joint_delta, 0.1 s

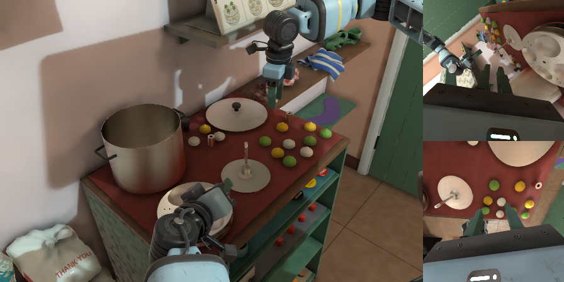R joints 117 71 -103 112 90 -83 49, 429 -380 179, 0 0 -100, -14 -99 0, 48. L joints 82 38 -82 94 -39 40 -38, 471 -3 179, -9 -95 -29, 76 13 -64, 16. Torso joints 468. Base. Camera 305 495 699, 28 -75 -60, -95 -32 -4

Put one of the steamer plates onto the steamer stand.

L450548519520586421614500 B500500500
